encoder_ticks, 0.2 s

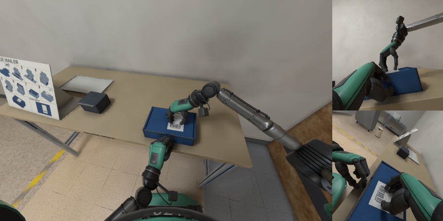R joints 49 39 -51 105 77 -71 -25, 443 -46 886, -7 3 -100, 25 97 1, 30, tips 14 24 124, 21 70 125, 4 67 124, -12 71 121, -28 73 110. L joints -17 24 -44 116 71 30 -47, 361 -23 843, 70 -51 -50, -63 -11 -77, 5, tips 15 -32 124, 16 -60 125, 7 -43 74, -10 -40 66, -21 -39 60. Torso joints 263. Base. Head 0 42. Camera 127 1 1315, 67 1 -74, 1 -100 0
2609,2492,1471,3245,2925,1243,1762,30,14,24,124,21,70,125,4,67,124,-12,71,121,-28,73,110,1854,2318,1549,3369,2852,2394,1517,5,15,-32,124,16,-60,125,7,-43,74,-10,-40,66,-21,-39,60,263,0,0,2048,2053,2524

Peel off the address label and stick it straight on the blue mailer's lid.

2587,2508,1465,3287,2913,1248,1789,34,15,22,125,21,70,125,5,72,126,-12,71,121,-27,73,110,1855,2315,1552,3368,2856,2391,1514,7,15,-32,124,15,-65,126,7,-43,74,-10,-41,66,-21,-39,60,263,0,0,2048,2052,2523
